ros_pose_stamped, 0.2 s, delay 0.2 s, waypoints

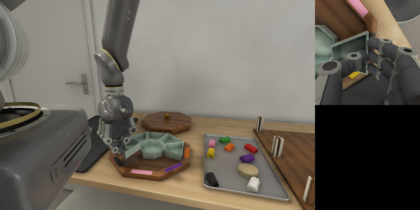R 386 -94 904, 1 0 -100, -53 85 0, 0, tips 0 -11 175, 30 8 178, 0 9 177, -30 10 177. Base. Camera -155 -222 1193, 96 -1 -27, -2 -100 -2
pose: {position: {x: 0.3860, y: -0.0943, z: 0.9037}, orientation: {x: -0.274, y: 0.962, z: 0.000, w: 0.003}}
gripper: {position: 0.0000}
thumb: {thumb_x: 0.0000, thumb_y: -0.0113, thumb_z: 0.1751}
index: {index_x: 0.0303, index_y: 0.0078, index_z: 0.1775}
middle: {middle_x: 0.0000, middle_y: 0.0088, middle_z: 0.1772}
ring: {ring_x: -0.0303, ring_y: 0.0097, ring_z: 0.1772}
base: {forward: 0.0000, left: 0.0000, turn_left: 0.000}

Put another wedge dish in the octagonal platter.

pose: {position: {x: 0.3887, y: -0.0981, z: 0.8824}, orientation: {x: -0.269, y: 0.963, z: -0.002, w: 0.000}}
thumb: {thumb_x: 0.0000, thumb_y: 0.0141, thumb_z: 0.1614}
index: {index_x: 0.0303, index_y: -0.0066, index_z: 0.1709}
middle: {middle_x: 0.0000, middle_y: -0.0039, middle_z: 0.1710}
ring: {ring_x: -0.0303, ring_y: -0.0032, ring_z: 0.1717}
